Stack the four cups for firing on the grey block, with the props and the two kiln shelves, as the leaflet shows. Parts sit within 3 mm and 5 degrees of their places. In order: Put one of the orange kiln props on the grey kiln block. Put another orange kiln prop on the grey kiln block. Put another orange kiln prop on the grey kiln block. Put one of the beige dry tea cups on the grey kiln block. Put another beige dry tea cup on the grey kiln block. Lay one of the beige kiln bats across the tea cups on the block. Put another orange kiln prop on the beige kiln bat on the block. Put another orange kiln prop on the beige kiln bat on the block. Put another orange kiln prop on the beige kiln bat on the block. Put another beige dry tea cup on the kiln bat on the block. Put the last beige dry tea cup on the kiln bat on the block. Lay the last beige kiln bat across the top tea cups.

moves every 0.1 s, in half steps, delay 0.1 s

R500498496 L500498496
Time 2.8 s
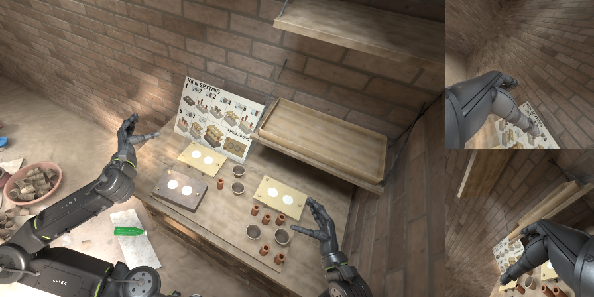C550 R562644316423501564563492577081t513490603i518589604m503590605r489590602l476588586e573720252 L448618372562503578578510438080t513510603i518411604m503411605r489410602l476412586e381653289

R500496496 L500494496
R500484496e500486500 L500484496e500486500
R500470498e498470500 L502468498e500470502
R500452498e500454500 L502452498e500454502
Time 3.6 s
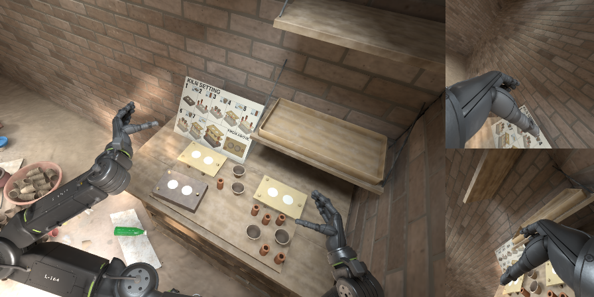C550 R562632316423501564563492577081t513490603i518589604m503590605r489590602l476588586e574710252 L448607371562503578578510438080t513510603i518411604m503411605r489410602l476412586e381643289

R500448498e500448500 L500446496e500448500
R500450496e500450498 L500448496e500448500
R500448496e500450500 L500448498e500448500
R500450496e498452500 L502450498e500450500
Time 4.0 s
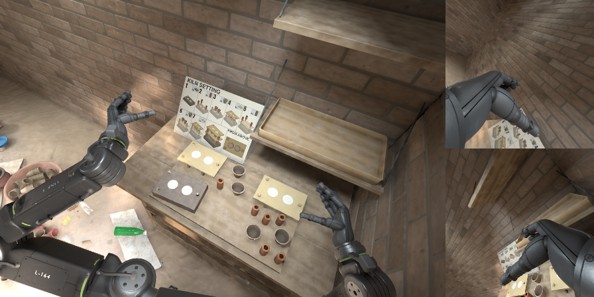C550 R562623316423501564563492577081t513490603i518589604m503590605r489590602l476588586e574700253 L448597371562503578578510438080t513510603i518411604m503411605r489410602l476412586e381634289

R500448498e500450500 L500448496e500450502
R502452498e498452498 L500450496e500450500
R502458496e496458492 L500458496e498452496
R500474496e494474492 L502472496e498464496
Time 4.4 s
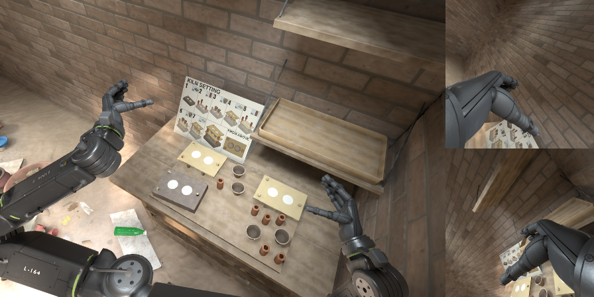C550 R562614316423501564563492577081t513490603i518589604m503590605r489590602l476588586e574691252 L448589372562503578578510438080t513510603i518411604m503411605r489410602l476412586e381625289

R500488496
hold
L500498498
hold
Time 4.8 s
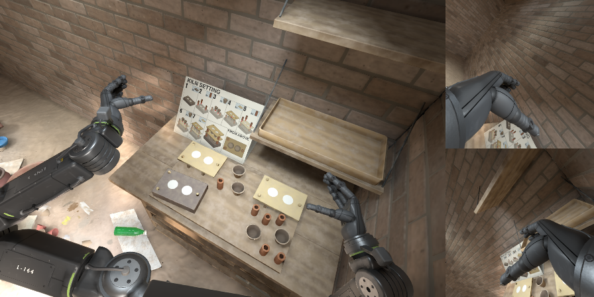C550 R562612316423501564563492577081t513490603i518589604m503590605r489590602l476588586e573688251 L448586372562503578578510438080t513510603i518411604m503411605r489410602l476412586e381620289

hold
hold
B500503501
B500510503
B500520507
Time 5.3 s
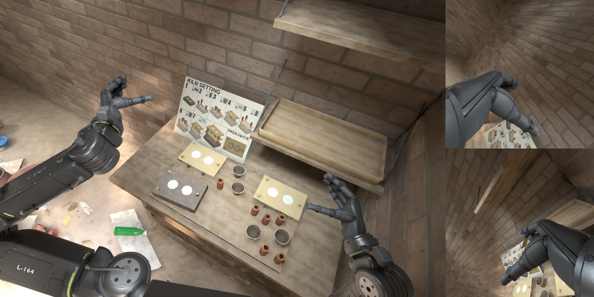C550 R562612316423501563563492577081t513490603i518589604m503590605r489590602l476588586e573688252 L448586372562503578578510438080t513510603i518411604m503411605r489410602l476412586e381621289

B499531511
B499541514
B499549517
B498555519
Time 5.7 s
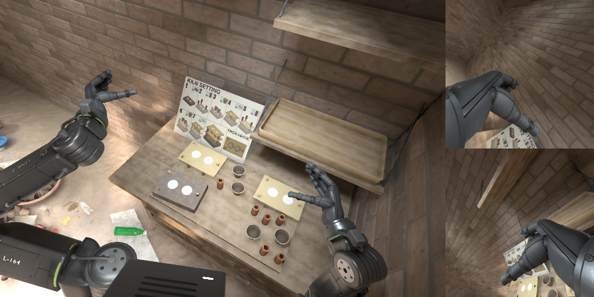C550 R549612326421500561561492579081t513490603i518589604m503590605r489590602l476588586e562688262 L434586378560503580580510440080t513510603i518411604m503411605r489410602l476412586e369621293

B498559520
L498498496 B498561520
B498560521
B498557520
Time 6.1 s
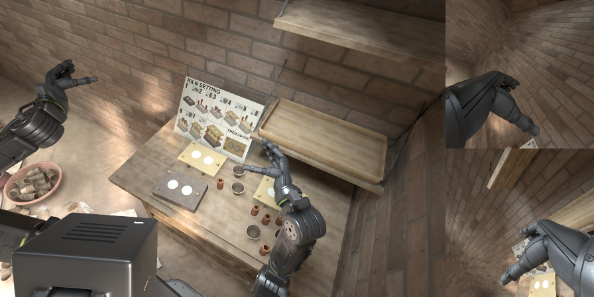C550 R523612345417501556556492582081t513490603i518589604m503590605r489590602l476588586e540688281 L404586390555503584583510445080t513510603i518411604m503411605r489410602l476412586e345621301

B499552518
B499546515
B499538513
B499528510
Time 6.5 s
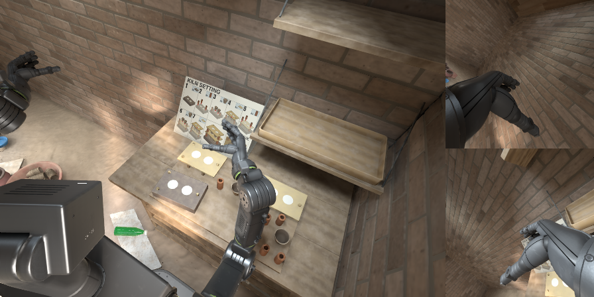C550 R497612360414501552552492585081t513490603i518589604m503590605r489590602l476588586e519688297 L376587399550503586586510450080t513510603i518411604m503411605r489410602l476412586e323620307

B500517506
hold
hold
hold
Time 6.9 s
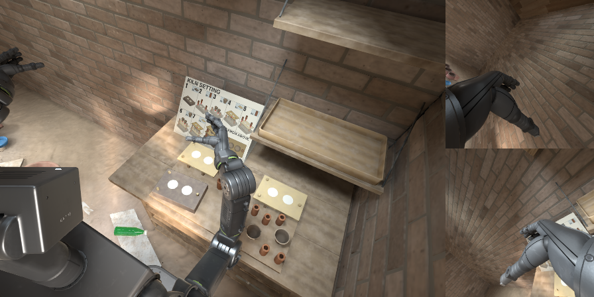C550 R488612365413501550550492586081t513490603i518589604m503590605r489590602l476588586e511688303 L366587401548503587587510451080t513510603i518411604m503411605r489410602l476412586e315620309

hold
hold
hold
hold
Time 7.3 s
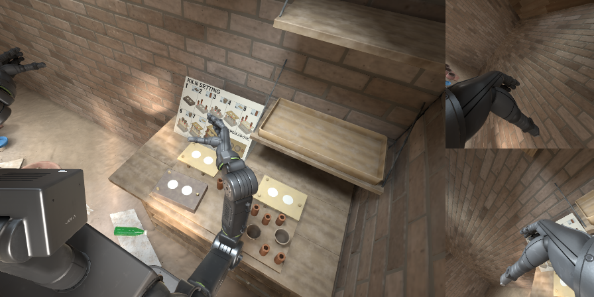C550 R489612365413501550550492586081t513490603i518589604m503590605r489590602l476588586e511688303 L367586401548503587587510451080t513510603i518411604m503411605r489410602l476412586e315621308

hold
hold
L504504502498502500500
L512514516494506500500e501506522
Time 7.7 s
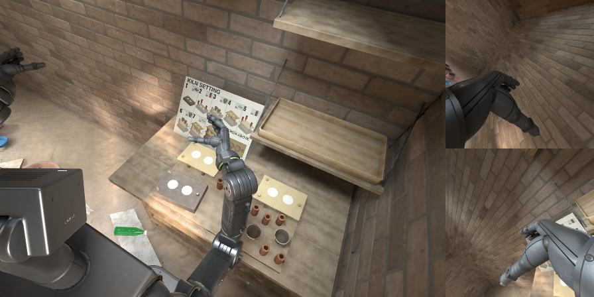C550 R489612365413501550550492586081t513490603i518589604m503590605r489590602l476588586e511688303 L367586401548503587587510451080t513510603i518411604m503411605r489410602l476412586e315620309

L529532535488514502500e501516546
L551550555482524502500e504528572
L576570570478532505500e510538594
L604588579474540509500e525540615
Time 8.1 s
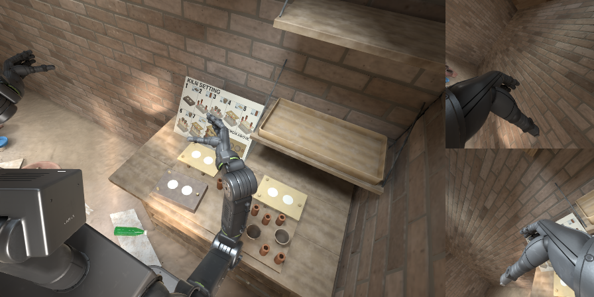C550 R489612365413501550550492586081t513490603i518589604m503590605r489590602l476588586e511688303 L372592407555509583583507444080t513510603i518411604m503411605r489410602l476412586e315623315

L636604581470548513500e535544627
L672616574470556519500e555544641
L706628559473564523500e578550648
Re502500498 L733634534475572527500e598548650
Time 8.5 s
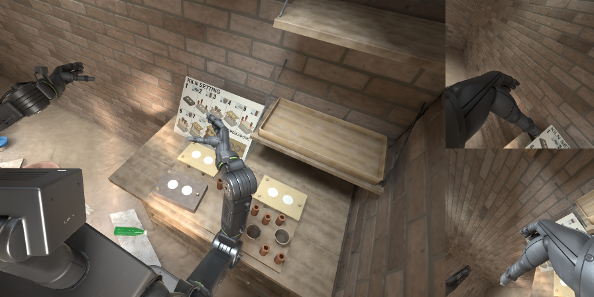C550 R488612365414501550550492586081t513490603i518589604m503590605r489590602l476588586e511688303 L395610421574527561564501423080t513510603i518411604m503410605r489410602l476412586e321630338

L752638504481576530500e620542643
L763634467487580534500e639534631
L762630435493580534500e653530614
L750624408499578534500e656520594
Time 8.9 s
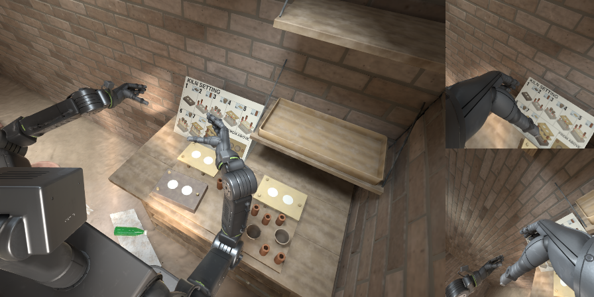C550 R489612365414501550550492586081t513490603i518589604m503590605r489590602l476588586e511688303 L438635423586547519523497403080t513510603i518411604m503410605r489410602l476412586e341638363

L725616388505574534500e660514574
L697606377509570532500e651508554
L665592376513564528500e637504537
L633578385513554524500e623500523
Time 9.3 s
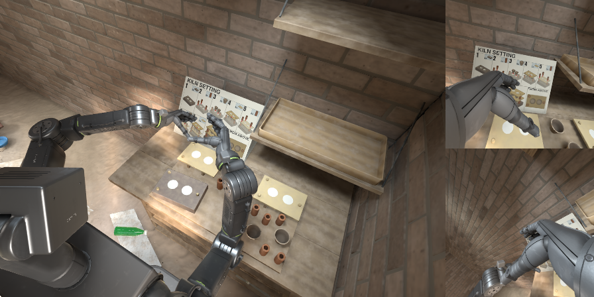C550 R489612365414501550550492586081t513490603i518589604m503590605r489590602l476588586e511688303 L480657405574565481477497403080t513510603i518411604m503410605r489410602l476412586e368642378

L600562402512544518500e598502512
L570546422510532514500e576498506
L543530447506522508500
L519516474
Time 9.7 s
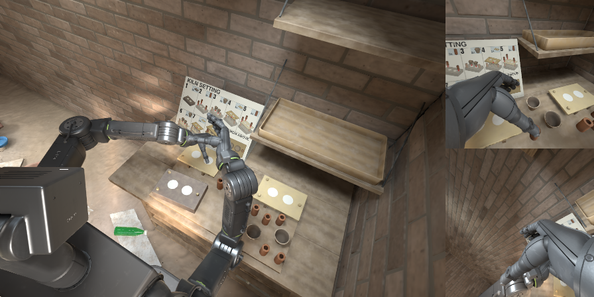C550 R489612365413501550550492586081t513490603i518589604m503590605r489590602l476588586e511688303 L500670387557575467450500413080t513510603i518411604m503410605r489410602l476412586e387641381

L506502490
hold
hold
hold
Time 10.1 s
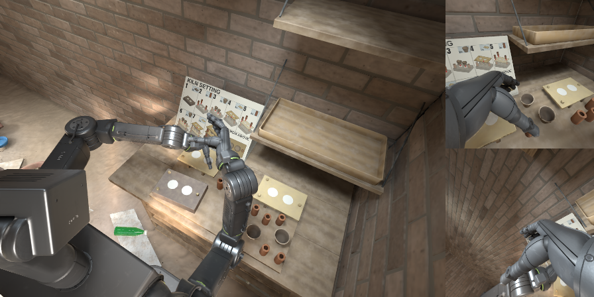C550 R489612365413501550550492586081t513490603i518589604m503590605r489590602l476588586e511688304 L502672383554576465446500416080t513510603i518411604m503410605r489410602l476412586e390642381

hold
L500500498
hold
L500498496
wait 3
R522514483496506498500e537502471 L500512498502510500500
